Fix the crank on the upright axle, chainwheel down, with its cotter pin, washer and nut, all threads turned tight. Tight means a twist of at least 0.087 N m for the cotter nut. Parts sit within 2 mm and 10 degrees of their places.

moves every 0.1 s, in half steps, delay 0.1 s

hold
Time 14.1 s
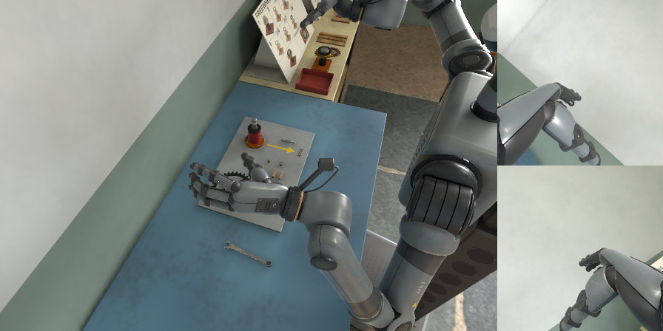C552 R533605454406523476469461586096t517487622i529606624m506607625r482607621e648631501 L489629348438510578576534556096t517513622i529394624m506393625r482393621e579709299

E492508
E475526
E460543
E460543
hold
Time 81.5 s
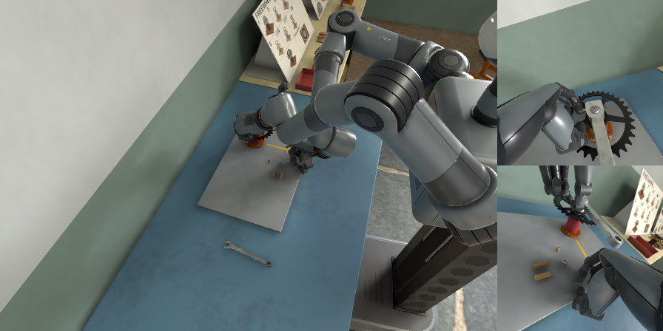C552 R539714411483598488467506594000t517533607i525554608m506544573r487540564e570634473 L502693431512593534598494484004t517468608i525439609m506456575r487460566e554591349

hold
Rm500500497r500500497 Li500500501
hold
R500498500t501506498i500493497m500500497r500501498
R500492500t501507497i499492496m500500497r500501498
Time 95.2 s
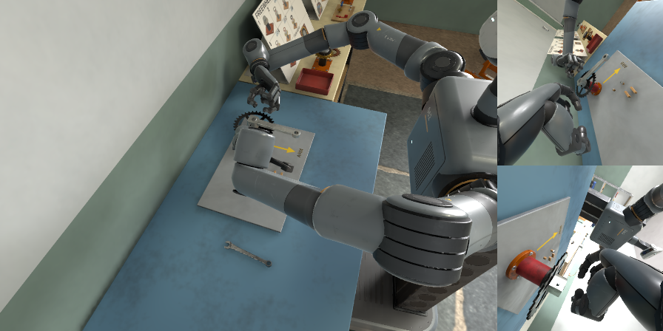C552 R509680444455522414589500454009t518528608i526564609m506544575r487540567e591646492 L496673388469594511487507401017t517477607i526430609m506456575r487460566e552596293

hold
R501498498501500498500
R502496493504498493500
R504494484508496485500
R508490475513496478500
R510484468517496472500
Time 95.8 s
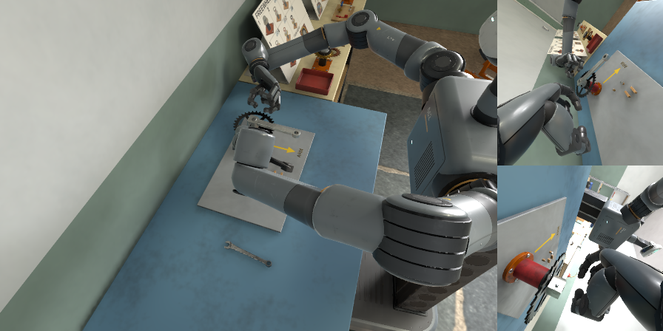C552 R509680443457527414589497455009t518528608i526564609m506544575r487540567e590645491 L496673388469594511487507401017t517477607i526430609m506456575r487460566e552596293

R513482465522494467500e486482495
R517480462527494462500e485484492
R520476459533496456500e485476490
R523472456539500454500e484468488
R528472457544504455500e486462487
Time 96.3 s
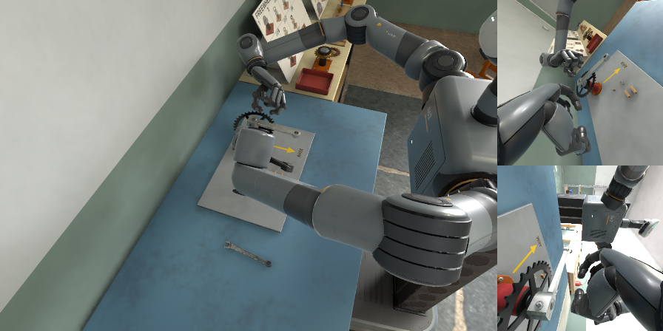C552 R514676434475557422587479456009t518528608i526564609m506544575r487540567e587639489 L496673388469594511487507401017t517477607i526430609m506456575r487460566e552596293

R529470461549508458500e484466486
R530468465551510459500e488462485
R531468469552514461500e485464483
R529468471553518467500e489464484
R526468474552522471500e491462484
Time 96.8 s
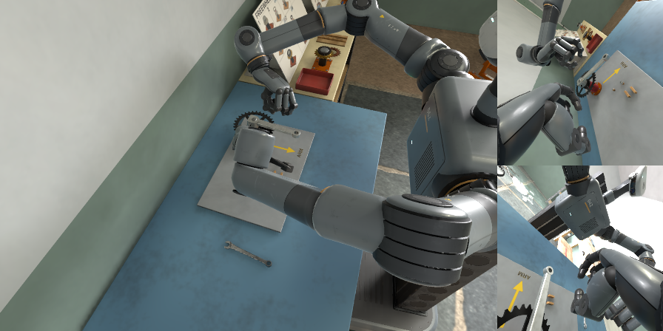C552 R523670425499591458573472437009t518528608i526564609m506544575r487540567e583629485 L496674388469594511487507401017t517477607i526430609m506456575r487460566e552596293

R527472476549524476500e491466484
R523472477545524482500e494472487
R520476482538524488500e495478489
R519480485532520489500
R515484488527518493500
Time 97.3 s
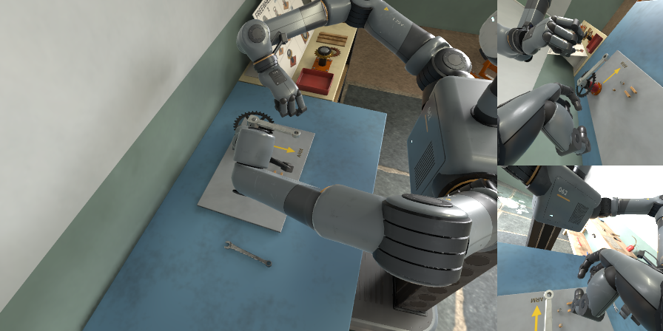C552 R529663421512599497555490417009t518528608i526564609m506544575r487540567e582621482 L496673388469594511487507401017t517477607i526430609m506456575r487460566e552596293

R510488491519514495500
R505492495512510497500
R503496497
hold
hold
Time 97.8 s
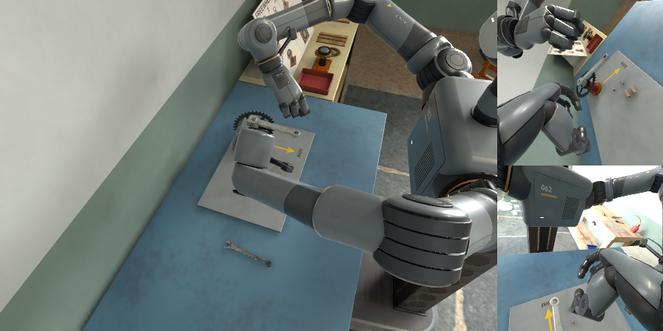C552 R533660419518597514543505410009t518528608i526564609m506544575r487540567e581617480 L496673388469594511487507401017t517477607i526430609m506456575r487460566e552596293

R498504499
R489522491
R478544479
R465566470
R459580464
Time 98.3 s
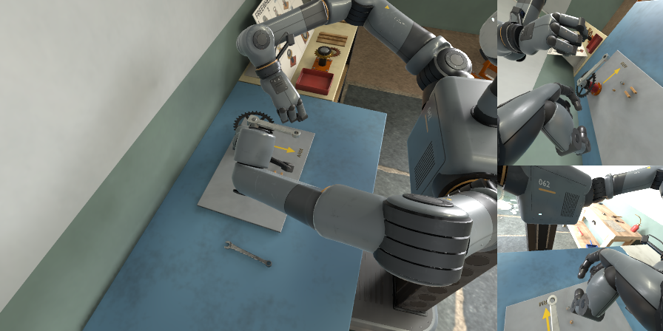C552 R530665417518597514543505410009t518528608i526564609m506544575r487540567e579619478 L497673388469594511487507401017t517477607i526430609m506456575r487460566e552596293

R461584463501500502500
R464582468
R478572479501500502500
R493562491
R504554501
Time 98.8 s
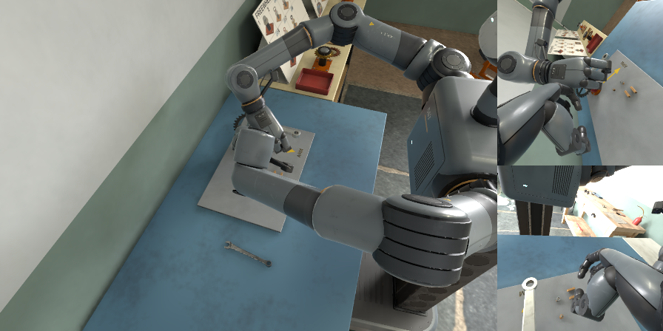C552 R521685408518597514543505410009t518528608i526564609m506544575r487540567e569629470 L496674388469594511487507401017t517477607i526430609m506456575r487460566e552596293

R508552508
R511550509
R510548508
R508542506
R505532505
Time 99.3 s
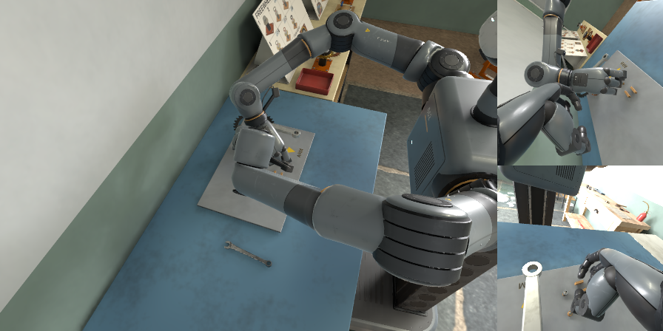C552 R523700409518597514543505410009t518528608i526564609m506544575r487540567e569635471 L496673388469594511487507401017t517477607i526430609m506456575r487460566e552596293

R505518503
hold
R500500500
hold
R500502500
R502510501
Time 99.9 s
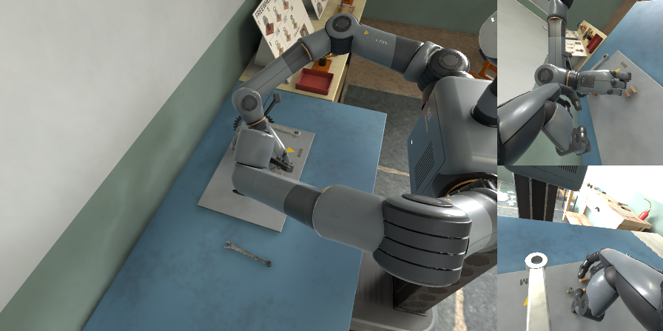C552 R523704410518597514543505410009t518528608i526564609m506544575r487540567e569637472 L496673388469594511487507401017t517477607i526430609m506456575r487460566e552596293

R505520505500498500500
R507526504
R505528505
R503522503
R502514501
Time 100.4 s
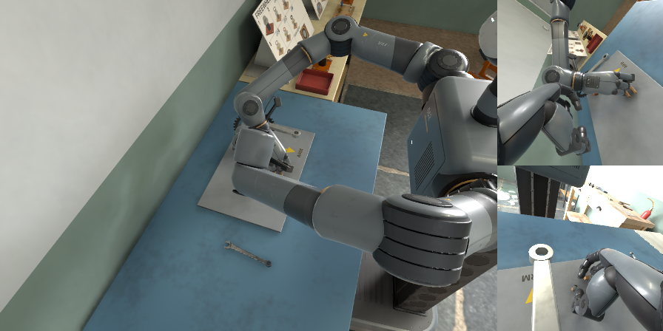C552 R524709411518597514544505410009t518528608i526564609m506544575r487540567e569639472 L496673388469594511487507401017t517477607i526430609m506456575r487460566e552596293

hold
R500502500
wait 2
Rt500503500i500498500
Rt500505500i500495500
hold
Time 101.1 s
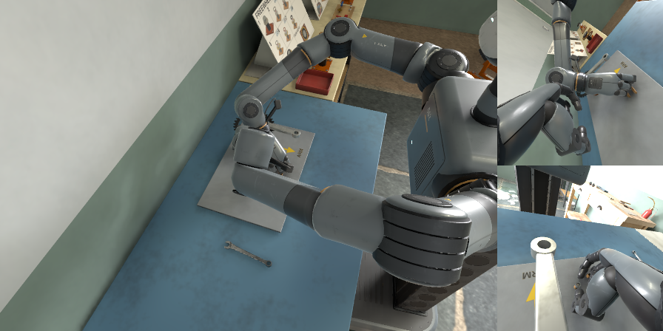C552 R525711411518597514544505410008t518530608i525563609m506544575r487540567e569640472 L496673388469594511487507401017t517477607i526430609m506456575r487460566e552596293

Ri500495500
Rt500502500i500495500
Ri500495500
Rt500503500i500495500
Rt500499499i500500499
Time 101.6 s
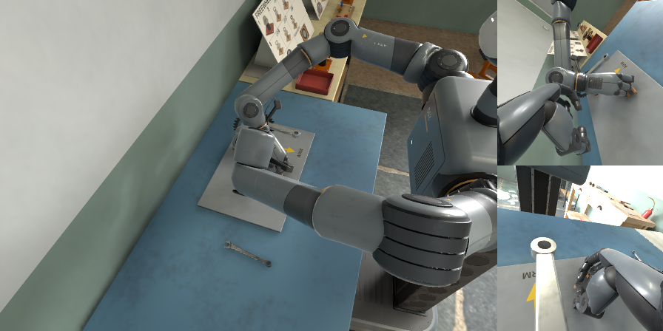C552 R525711411518597514544505410000t518534608i525556609m506544575r487540567e569640472 L496673388469594511487507401017t517477607i526430609m506456575r487460566e552596293

Rt500502498i500498498m500500499r500500499
Rm500500497r500500497
hold
Rt501503499i500497499m500500497r500500497
Rt501504499i500496499m500500497r500500497
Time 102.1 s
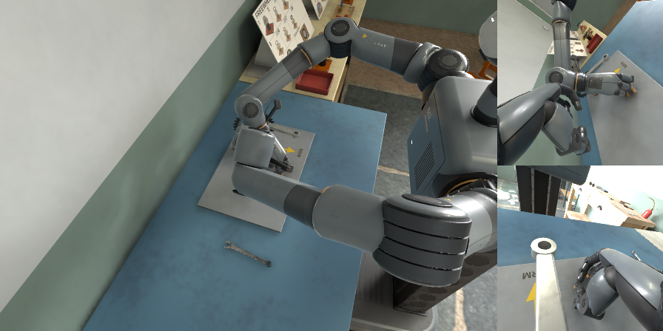C552 R525711411518597514544505410000t517534607i525555608m506544572r487540564e569640472 L496673388469594511487507401017t517477607i526430609m506456575r487460566e552596293

Rt501505498m500500497r500500497
Ri500495498m500500497r500500497
R500500500t501506498m500500497r500500497
R500494500m500500497
R500486500m500500497r500501498
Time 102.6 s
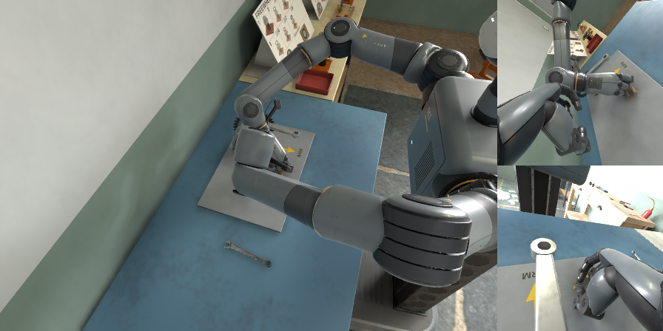C552 R525711411518597514544505410000t517534607i525555609m506544568r487540560e569640472 L496673388469594511487507401017t517477607i526430609m506456575r487460566e552596293

R500480500
R502480499m500501498r500501499
hold
Rr500501499
hold
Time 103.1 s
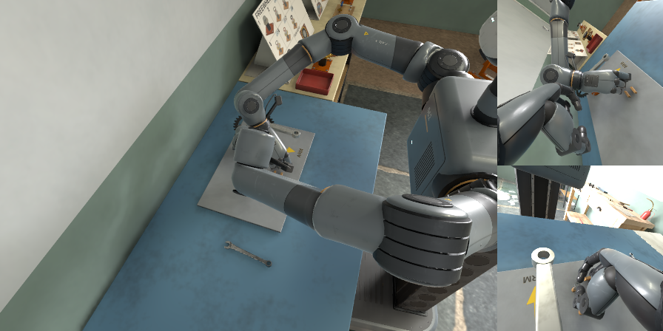C552 R525707411517597514544505410000t517535608i525555609m506545564r487542558e570638473 L496673388469594511487507401017t517477607i526430609m506456575r487460566e552596293

hold
R504486507 Lt500503500i500498500
R508470512
R511456518 Lt500502500
R514450519499500502500
R517438510494496508500
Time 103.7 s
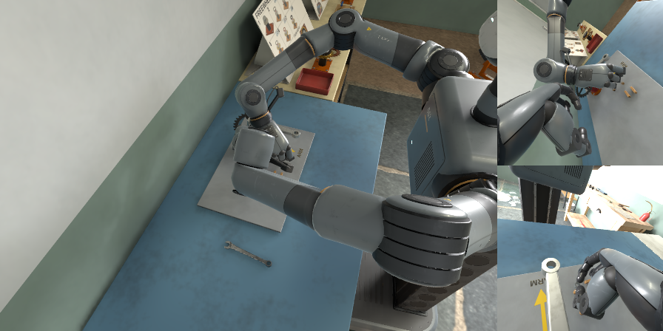C552 R526701414517598514544505410000t517535608i525555609m506545564r486542557e572635475 L496673388469594511487507401021t517479607i526428609m506456575r487460566e552596293

R522430498486494516500
R525422487477488531500
R524420481470484541500
R516428491465484547500
R508442506463482547500
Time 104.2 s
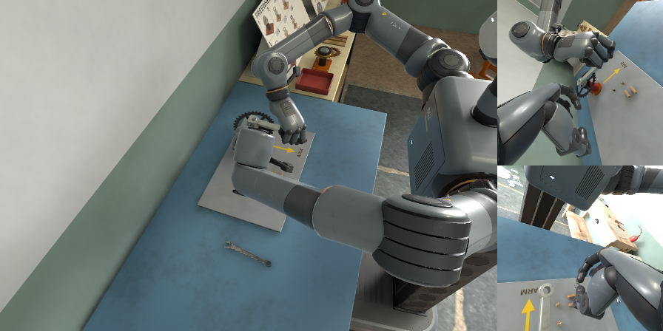C552 R531681411490599495552501414000t517535608i525555609m506545564r486542557e584628486 L497673388469594511487507401021t517479607i526428609m506456575r487460566e552596293

R499456521463482547500
R493468529463482547500 L504502505
R484480542463482547500e573518532 L518506522494496500500
R479490553463482547500 L537512544487494499500e497474549
R473502568464482549500 L552514569487496499500e493474564
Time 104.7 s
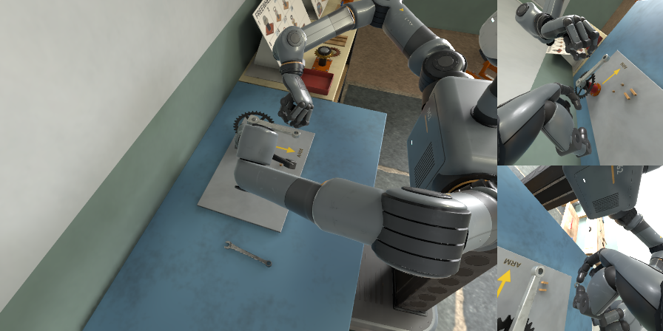C552 R528671417454579459565499424000t517535608i525555609m506545564r486542557e604631497 L499674391469595508489504401021t517479607i526428609m506456575r487460566e552595295

R465514578466484549500 L561516585492500500500
R457526586467484546500 L566514590499504502500
R454536589468484544500 L567510587504506501500
R452544584473486538500 L565506586508508500500
R456550572481490528500 L564508582510510499500
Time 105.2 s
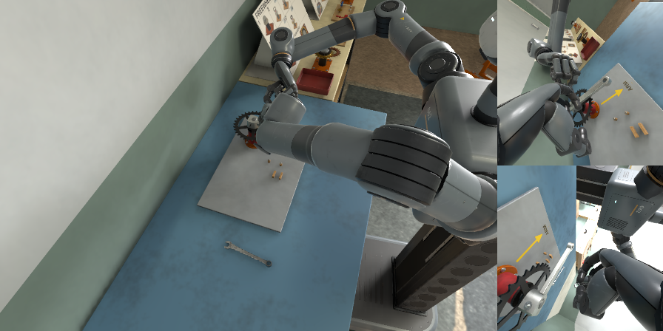C552 R517675438437537432575506434000t517535608i525555609m506545564r486542557e612642500 L515678413469595505487501401021t517479607i526428609m506456575r487460566e550589314

R465554547488494518500 L554516568510508499500
R477554521 L538522550508506498500
R485546506 L522528529
R488536503 L511526516
R494522502 L504516505
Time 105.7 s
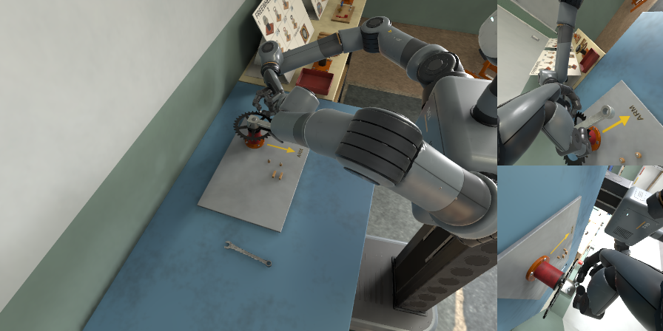C552 R510686447437525427577509437000t517535608i525555609m506545564r486542557e605653498 L525682428470595512481506402021t517479607i526428609m506456575r487460566e547592325

L501504502
hold
hold
hold
hold
L502516499502502501500t500499500i500501500
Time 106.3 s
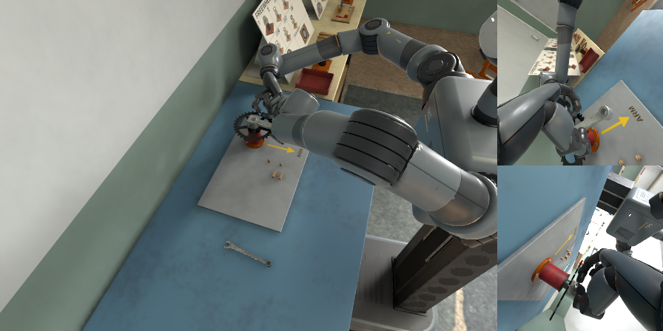C552 R509689448437525427577509436000t517535608i525555609m506545564r486542557e604654497 L526684429470594512481507402021t517479607i526428609m506456575r487460566e546593326

L504532499503502503500t501496499i500504499m500500499r500500499
L501536498t500495500i499504500m500501500r500500501
L500530500t500499500i500501500
L500516500t500496499i500503499m500500499r500500499
Lt500499500i500502500m500500501r500501500
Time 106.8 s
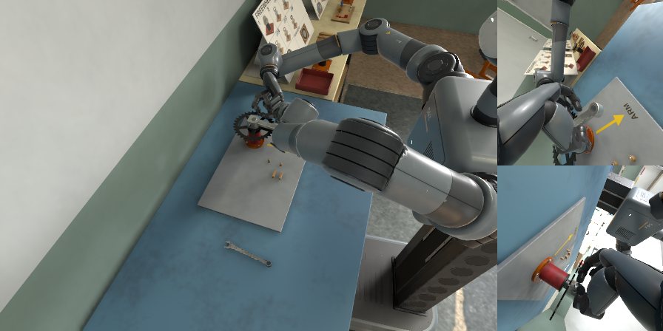C552 R509689448436525427577509436000t517535608i525555609m506545564r486542557e604654497 L526690429468594514480508402015t517475607i526432608m506456574r487460566e542598327

L502500499t500499500i500503500m500499500r500500499
Lt500501501i500500501m500500501r500500501
Lt500499500i500501500m500500499
Li500501501m500500501
Lt500496500i500504500
Lt500496500i500504500
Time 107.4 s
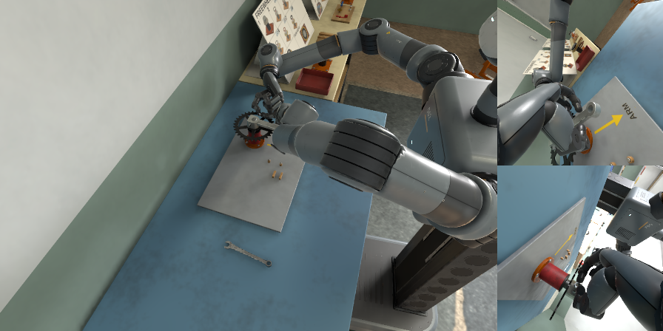C552 R509689448436525427577509436000t517535608i525555609m506545564r486542557e604654497 L526692429468594514480508402011t518473607i526435609m506456575r487460567e542598327

Li500505500
Lt500498500i500504500m500500499
Lt500498500i500505500
Lt500502500i500501500
Lt500497499i500504498m500500498r500500498
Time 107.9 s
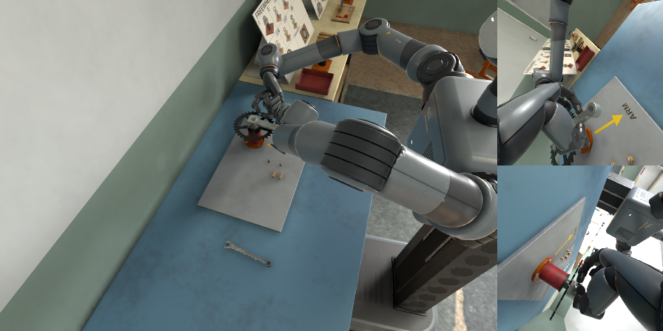C552 R509689448436525427577509436000t517535608i525555609m506545564r486542557e604654497 L526692429468594514480508402005t517470608i525441609m506456575r487460567e542598327

Lt501493497i500507496m500500497r500500497
Lt501490496i499508495m500500497
Lm500500497r500500497
Lt501490496i499510495m500500497r500500497
Lt502490496m500500497r500500497
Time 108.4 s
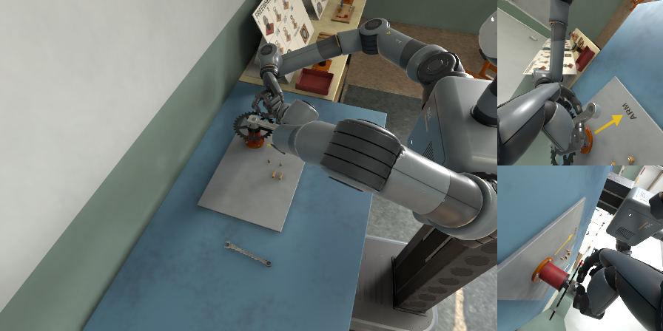C552 R509689448436525427577509436000t517535608i525555609m506545564r486542557e604654497 L526692429468594514480508402004t517469607i525441608m506456571r487460563e542598327

Lm500500497r500500497
L499500498m500500497r500500497
L496500495500504500500
L493500491500510500500m500500497r500499498
L493500489500514500500
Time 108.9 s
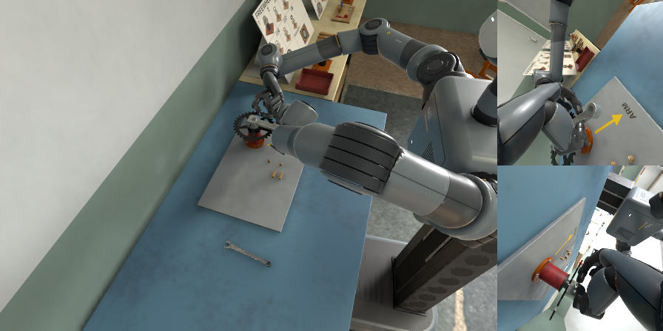C552 R509689448436525427577509436000t517535608i525555609m506545564r486542557e604654497 L526692428469594515478508403004t517469607i525442609m506456566r487460559e542599326

Rt502505498i500494496 L491500488500516500500
L490500486500518500500m500499498r500499499
L490498486500518500500
L491500488498516501500
L491502490498512501500
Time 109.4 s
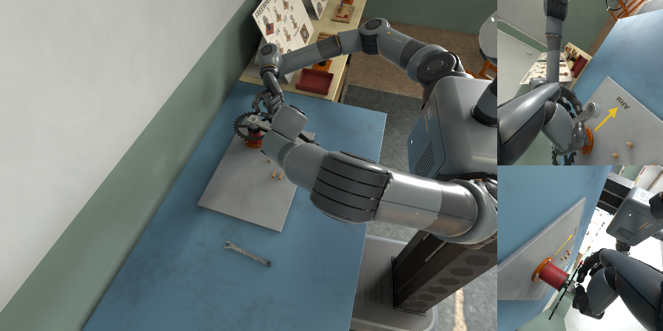C552 R509689448436525427577509436000t518534608i525554608m506545564r486542557e604654497 L524691425471594519463508407004t517469607i525441609m506455563r487458557e538606318

L494502493500506500500
hold
hold
R496498495
R493496491498502499500
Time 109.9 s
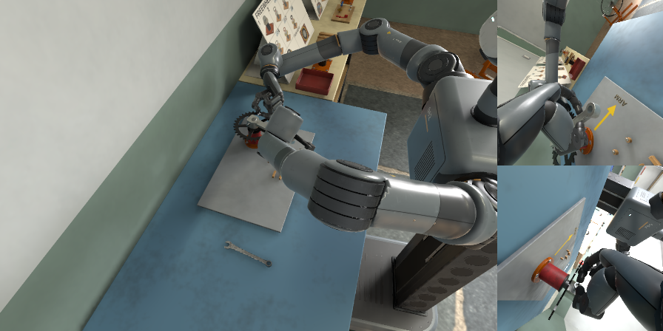C552 R509689448436525427577509436000t518534608i525554608m506545564r486542557e604654497 L523691424472594521459508409004t517469607i525441609m506455563r487458557e537608316

R493496489497502497500
R493498489497502497500
Ri500495498
R499500496500502500500
R500500500
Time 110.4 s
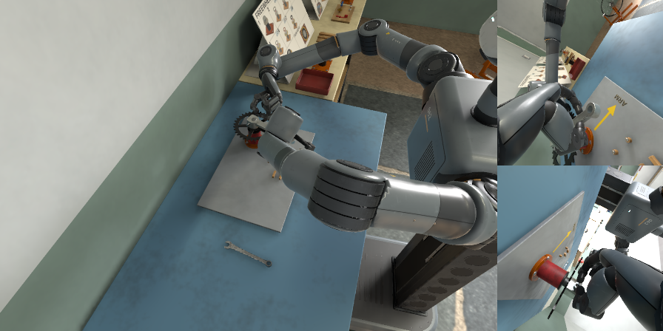C552 R508688446436525427576506435000t518534608i525554608m506545564r486542557e603655497 L523691424472594521459508409004t517469607i525441609m506455563r487458557e537608316

hold
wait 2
R497500497
hold
R497502497502500499500
R497502497
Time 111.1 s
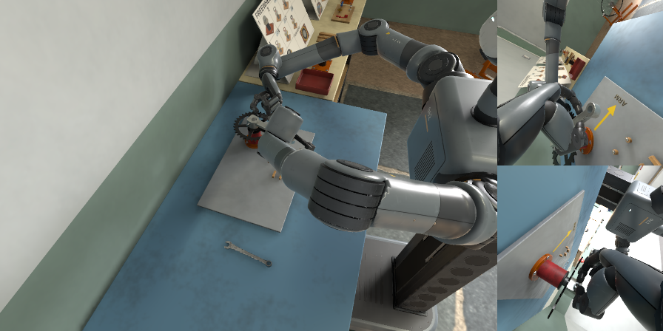C552 R508688445435525428575507435000t518534608i525554609m506545564r486542557e604655497 L523691424472594521459508409004t517469607i525441609m506455563r487458557e537608316

R496500495
hold
R497500497
R497500497
R497500497
